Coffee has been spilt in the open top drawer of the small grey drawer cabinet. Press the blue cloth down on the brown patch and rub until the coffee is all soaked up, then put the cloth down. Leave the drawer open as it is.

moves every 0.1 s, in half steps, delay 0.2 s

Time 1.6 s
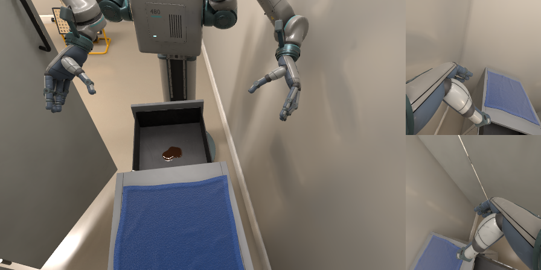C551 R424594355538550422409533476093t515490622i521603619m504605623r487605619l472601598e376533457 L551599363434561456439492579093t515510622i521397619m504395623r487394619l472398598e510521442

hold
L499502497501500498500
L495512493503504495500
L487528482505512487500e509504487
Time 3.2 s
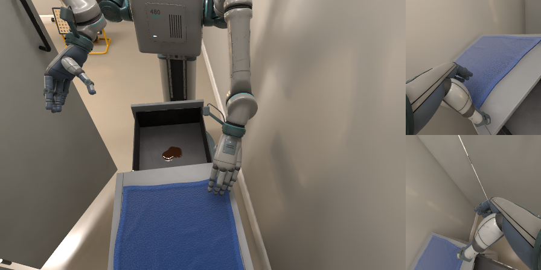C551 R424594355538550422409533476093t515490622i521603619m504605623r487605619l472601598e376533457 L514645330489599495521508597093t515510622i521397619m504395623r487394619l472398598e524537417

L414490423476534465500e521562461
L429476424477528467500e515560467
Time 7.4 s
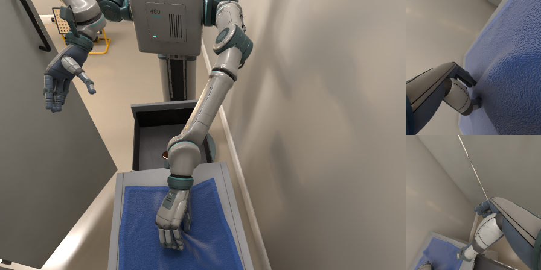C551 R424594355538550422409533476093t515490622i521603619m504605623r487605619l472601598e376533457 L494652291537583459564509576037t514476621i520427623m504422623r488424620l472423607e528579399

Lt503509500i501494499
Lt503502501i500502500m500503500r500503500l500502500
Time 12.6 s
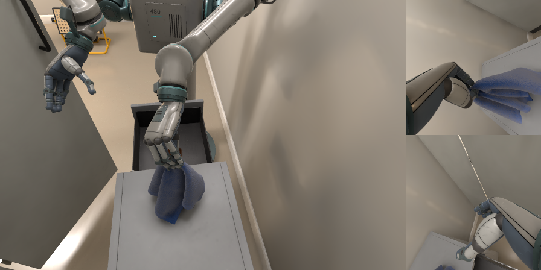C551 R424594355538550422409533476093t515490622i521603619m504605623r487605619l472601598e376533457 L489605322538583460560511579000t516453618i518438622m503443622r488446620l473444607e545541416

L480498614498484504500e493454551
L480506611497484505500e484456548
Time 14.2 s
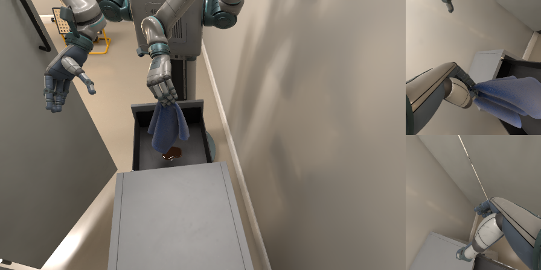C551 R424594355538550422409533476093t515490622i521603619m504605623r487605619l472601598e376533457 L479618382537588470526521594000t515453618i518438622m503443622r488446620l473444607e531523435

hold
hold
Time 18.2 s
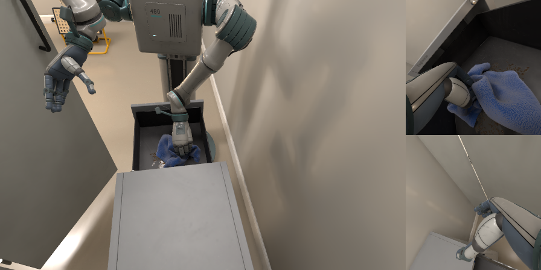C551 R424594355538550422409533476093t515490622i521603619m504605623r487605619l472601598e376533457 L487687380505600494492506599000t515453618i518438622m503443622r488446619l473444607e528568401

L403510512504500500500
L399510512
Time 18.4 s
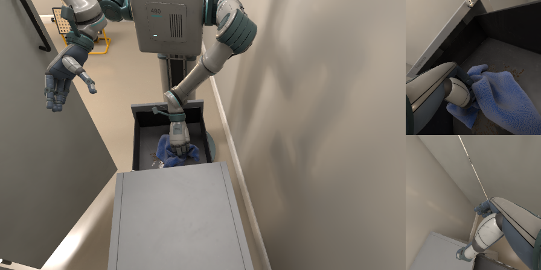C551 R424593355538550422409532476093t515490622i521603619m504605623r487605619l472601598e376533457 L482687381505600495492506599000t515453618i518438622m503443622r488446619l473444607e529570400

L402510514506500501500
L409510513
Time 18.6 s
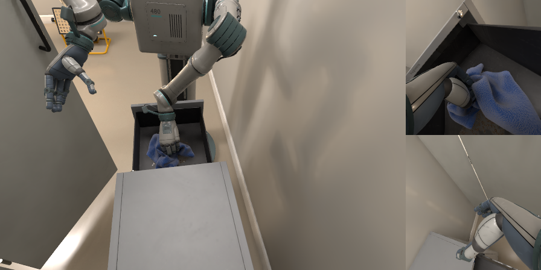C551 R424594355538550422409533476093t515490622i521603619m504605623r487605619l472601598e376533457 L472687382506600496492505600000t515453618i518438622m503443622r488446619l473444607e522572400

L432510514504500500500
L488510523504500500500e496508500
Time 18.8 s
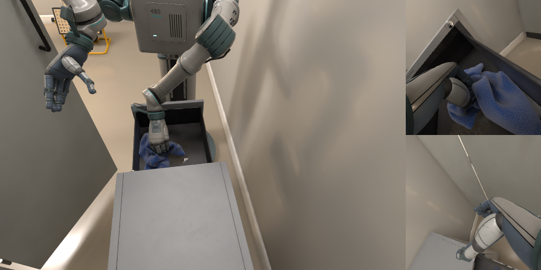C551 R424593355538550422409532476093t515490622i521603619m504605623r487605619l472601598e376533457 L462687383506600497492503600000t515453618i518438622m503443622r488446619l473444607e515574401

L543510534506500501500e531498494
L586512543506500501500e551486493
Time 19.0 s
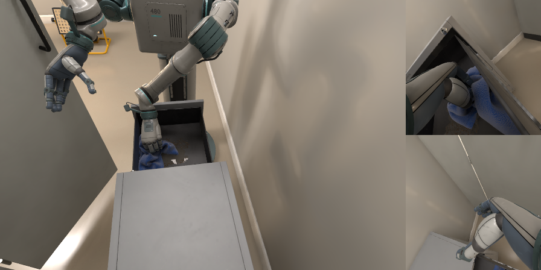C551 R424594355538550422409532476093t515490622i521603619m504605623r487605619l472601598e376533457 L456687384506600498492503600000t515453618i518438622m503443622r488446619l473444607e510576401

L605512549507500499500e557480494
L612510553509500500500e567482497
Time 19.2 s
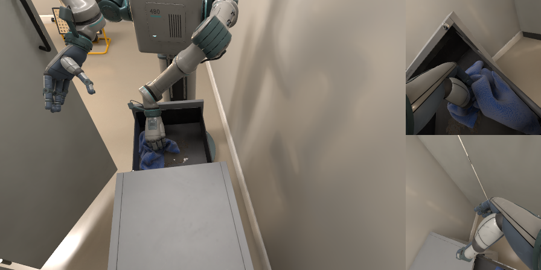C551 R423594355538550422409533476093t515490622i521603619m504605623r487605619l472601598e376533457 L462687388505600499492501600000t515453618i518438622m503443622r488446619l473444607e513575401

L613512551510500498500e573484498
L605512546510498498500e590504500
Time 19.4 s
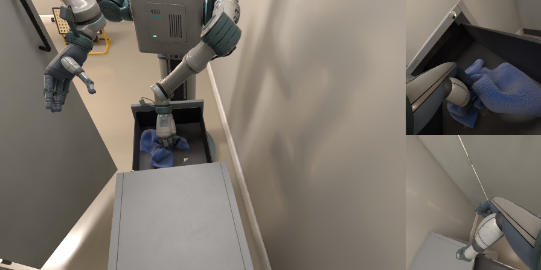C551 R424593355538550422409533476093t515490622i521603619m504605623r487605619l472601598e376533457 L473687393505600501492500600000t515453618i518438622m504443622r488446619l473444607e519572400

L587512541510498498500e597522504
L554512526e568522504
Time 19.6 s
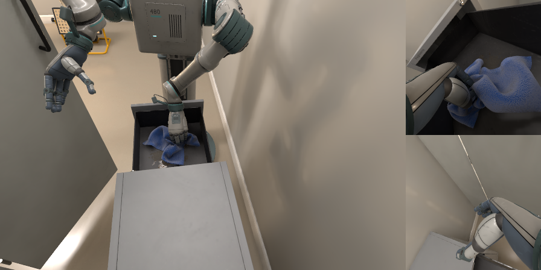C551 R423594355539550422409533476093t515490622i521603619m504605623r487605619l472601598e376533457 L484687397504600503492497600000t515453618i518438622m504443622r488446619l473444607e526570400

L523510512
hold
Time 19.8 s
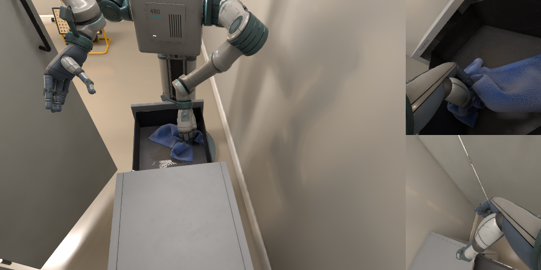C551 R424594355539550422409533476093t515490622i521603619m504605623r487605619l472601598e376533457 L491687401504600506492495600000t515453618i518438622m504443622r488446619l473444607e537571401

L507512504
L503512504
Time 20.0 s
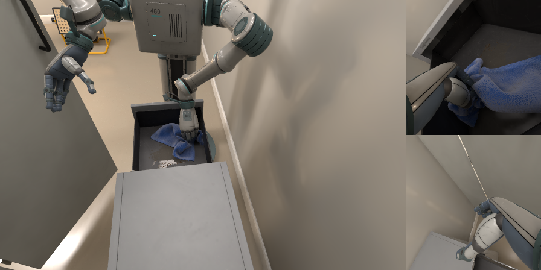C551 R424594355538550422409533476093t515490622i521603619m504605623r487605619l472601598e376533457 L492687401504600506492495600000t515453618i518438622m504443622r488446619l473444607e540572401

L476508503
L444506500
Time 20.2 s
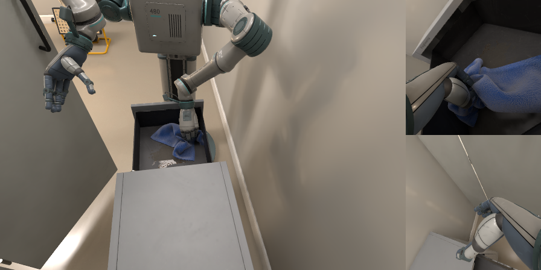C551 R423594355538550422409533476093t515490622i521603619m504605623r487605619l472601598e376533457 L492687401504600506492495600000t515453618i518438622m504443622r488446619l473444607e540572401

L410506495504500500500
L393508493
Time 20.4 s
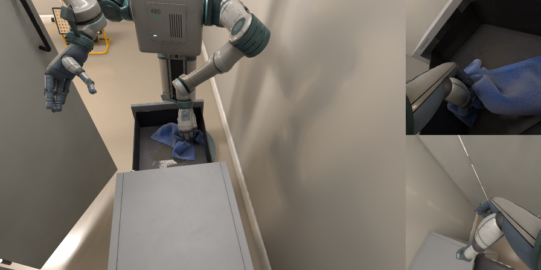C551 R424593355538550422409532476093t515490622i521603619m504605623r487605619l472601598e376533457 L489687401505600506491494599000t515453618i518438622m503443622r488446619l473444607e538573401

L387508492504500500500
L390506494e428528500
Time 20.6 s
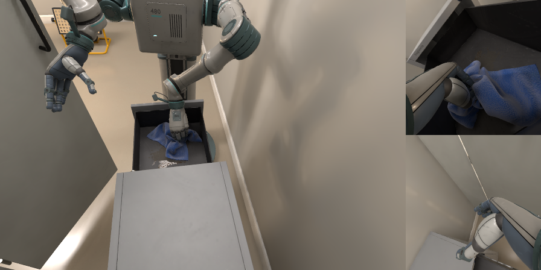C551 R424594355538550422409532476093t515490622i521603619m504605623r487605619l472601598e376533457 L476687400505600507491493599000t515453618i518438622m503443622r488446619l473444607e527575399

L399508494506500501500e437530503
L424508494e460524504
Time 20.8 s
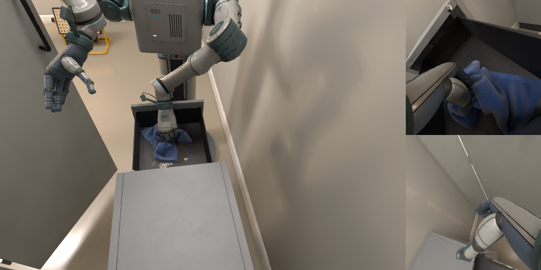C551 R424593355538550422409532476093t515490622i521603619m504605623r487605619l472601598e376533457 L468687400505600508491492599000t515453618i518438622m503443622r488446619l473444607e523576399

L487508491499502502500
L551508484493502501500
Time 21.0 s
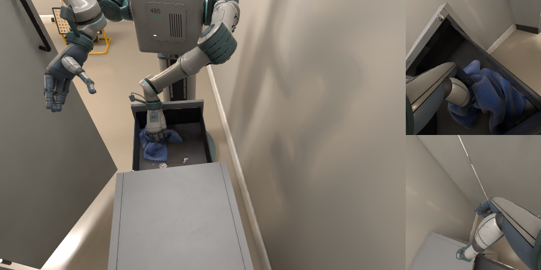C551 R424593355538550422409532476093t515490622i521603619m504605623r487605619l472601598e376532457 L458687399505599510491491599000t515453618i518438622m503443622r488446619l473444607e517579400

L597508474489500499500
L613506474489500499500e574482496
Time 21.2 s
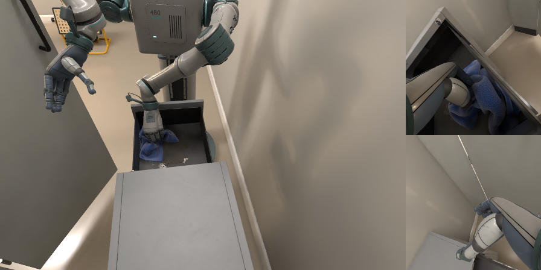C551 R423594355538550422409533476093t515490622i521603619m504605623r487605619l472601598e376534458 L458687398505600508492492599000t515453618i518438622m503443622r488446619l473444607e515580400

L616500473489500499500
L613500474491500500500
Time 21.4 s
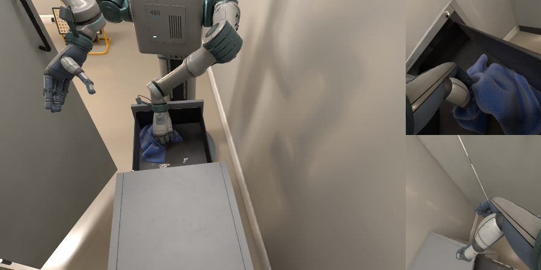C551 R424594355538550422409533476093t515490622i521603619m504605623r487605619l472601598e376533458 L473688394505600503492497600000t515453618i518438622m503443622r488446619l473444607e525576399

L602500475494500499500e582484512
L580500477496500498500e589502515
